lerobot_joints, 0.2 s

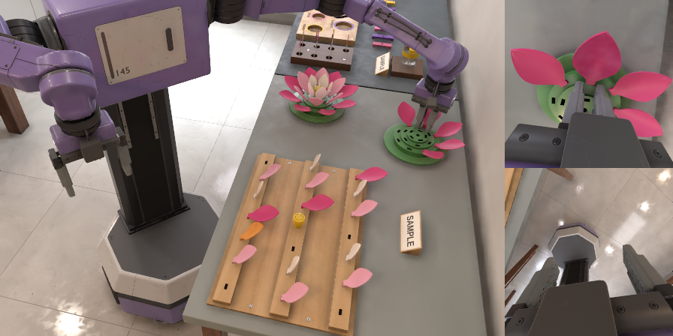R joints 152 47 41 119 -28 -92 77, 421 -212 234, 0 0 -100, 0 -100 0, 94. L joints 75 79 95 65 -60 -96 129, 467 632 42, 0 0 -100, 92 40 0, 17. Torso joints 697. Base. Camera 1067 -276 840, -61 37 -70, 51 86 1
{"right_j1.pos": 152.2, "right_j2.pos": 47.4, "right_j3.pos": 40.5, "right_j4.pos": 118.7, "right_j5.pos": -27.8, "right_j6.pos": -91.7, "right_j7.pos": 76.7, "right_grip.pos": 100, "left_j1.pos": 74.9, "left_j2.pos": 78.7, "left_j3.pos": 95.4, "left_j4.pos": 65.3, "left_j5.pos": -59.9, "left_j6.pos": -95.8, "left_j7.pos": 128.6, "left_grip.pos": 18, "t1.pos": 697.2, "forward.pos": 0.0, "left.pos": 0.0, "turn_left.pos": 0.0}

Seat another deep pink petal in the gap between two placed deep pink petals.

{"right_j1.pos": 152.2, "right_j2.pos": 47.4, "right_j3.pos": 40.5, "right_j4.pos": 118.7, "right_j5.pos": -27.8, "right_j6.pos": -91.7, "right_j7.pos": 76.7, "right_grip.pos": 100, "left_j1.pos": 74.9, "left_j2.pos": 78.7, "left_j3.pos": 95.5, "left_j4.pos": 64.8, "left_j5.pos": -59.0, "left_j6.pos": -96.0, "left_j7.pos": 128.0, "left_grip.pos": 28, "t1.pos": 697.2, "forward.pos": 0.2, "left.pos": 0.0, "turn_left.pos": 0.0}
